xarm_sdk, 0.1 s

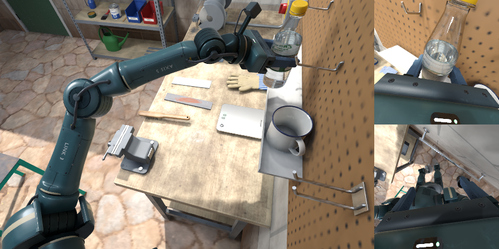R 283 -170 535, 0 0 -100, 0 -100 0, 110. L 737 249 512, 90 -30 -30, -32 -95 1, 58. Camera 326 -38 869, 22 53 -82, 87 -48 -8
right.set_servo_cartesian([283.3, -169.9, 535.2, -180.0, 0.0, 0.0])
right.set_gripper_position(850)
left.set_servo_cartesian([736.8, 249.3, 511.6, 177.5, -72.3, -16.0])
left.set_gripper_position(448)

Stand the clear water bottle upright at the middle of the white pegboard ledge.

right.set_servo_cartesian([282.8, -169.5, 535.2, -180.0, 0.0, 0.0])
left.set_servo_cartesian([741.2, 246.6, 507.6, 179.2, -72.3, -16.6])
left.set_gripper_position(414)
